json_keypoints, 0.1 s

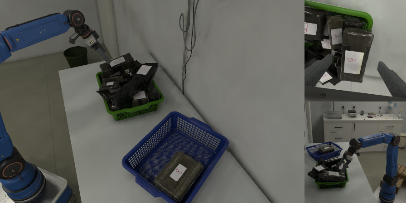R 908 -373 224, 34 -33 -88, 71 71 1, 116. Camera -31 -1056 886, 68 28 -67, 38 -93 -1
{"arm": {"points": [867.9, -333.1, 329.9, 860.1, -420.5, 223.5, 956.3, -324.5, 224.5]}}

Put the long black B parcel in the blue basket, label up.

{"arm": {"points": [881.3, -346.1, 303.2, 873.2, -434.1, 197.2, 969.5, -338.0, 197.4]}}
